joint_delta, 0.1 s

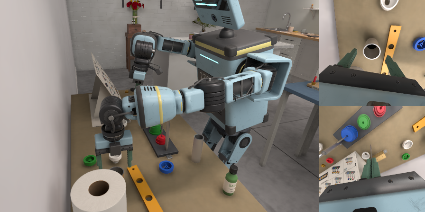R joints 113 6 -90 81 -88 93 -86, 489 19 1113, 14 -4 -99, 33 94 0, 3. L joints 104 25 -104 36 101 -84 -81, 642 342 1006, 0 0 -100, -100 3 0, 84. Torso joints 497. Base. Camera 706 910 1513, -31 -84 -45, -94 33 4

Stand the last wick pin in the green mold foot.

R511497510586520517629497 B500500500
